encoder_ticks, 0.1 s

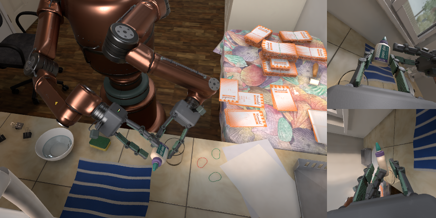R joints 81 8 -42 52 -98 49 32, 708 321 209, 24 82 -52, 27 -57 -78, 56. L joints 111 11 133 110 -25 -109 88, 682 368 179, 90 -39 -20, -24 -82 52, 55. Torso joints 273. Camera 1136 456 925, -64 -12 -76, -17 99 -1
2971,2134,1565,2636,936,2600,2413,56,3312,2170,3564,3304,1760,802,3054,55,273

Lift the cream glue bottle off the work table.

2983,2090,1568,2562,944,2578,2370,56,3312,2171,3564,3304,1760,801,3053,53,273
